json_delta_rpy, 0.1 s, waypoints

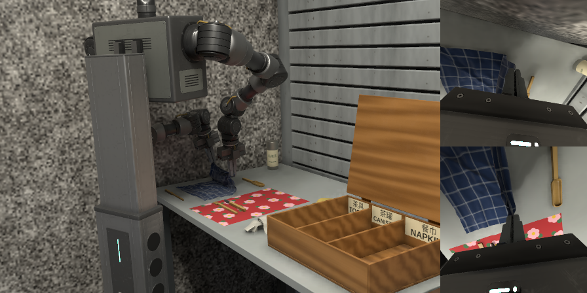R 445 -42 87, 15 8 -99, 89 -44 10, 3. L 538 133 106, 26 -7 -96, 86 -43 26, 2. Base. Camera -1254 -1230 639, 79 58 -21, 58 -81 -6

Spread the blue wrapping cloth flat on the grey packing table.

{"right": {"position": {"x": 19.7, "y": -10.5, "z": -20.7}, "rotation": {"roll": 0.0, "pitch": 0.0, "yaw": -0.1}, "grip": 0.01}, "left": {"position": {"x": 22.8, "y": -10.9, "z": -23.5}, "rotation": {"roll": 0.7, "pitch": 2.0, "yaw": 0.5}, "grip": 0.00}}
